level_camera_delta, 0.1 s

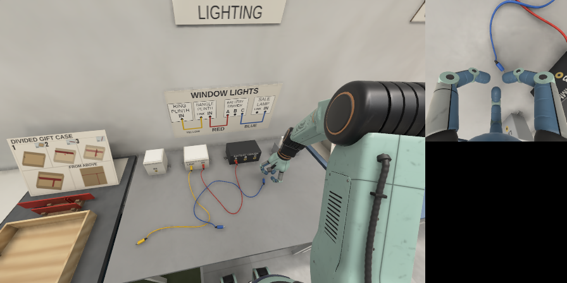R 291 623 415, -14 99 -2, -17 -1 99, 24, tips 0 -20 132, 17 10 132, -17 10 132. Base. Head -9 43. Camera 705, 0 68 73, 100 0 0

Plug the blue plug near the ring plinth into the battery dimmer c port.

R500500500500500500501t500500500i500500500m500500500 B500500500 E500500
